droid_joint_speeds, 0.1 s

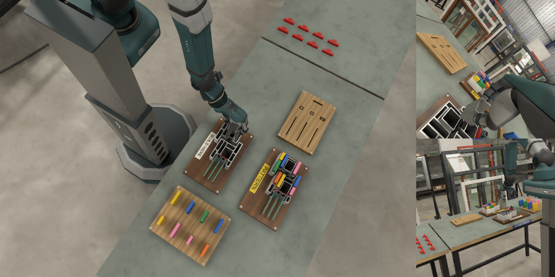R joints 96 43 130 -38 -10, 21 -481 1032, -12 -14 -98, 4 -99 14, 28, tips 15 23 124, 21 66 125, 4 67 125. Torso joints 862. Base. Camera -357 -587 1960, 29 16 -94, 54 -84 2

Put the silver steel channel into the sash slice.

[0.02, 0.00, -0.01, 0.01, -0.01, 0.86, 0.000, 0.000, 0.000, 0.000, 0.000, 0.000, 0.000, 0.000, 0.000, 0.000, 0.000, 0.000, 0.00]
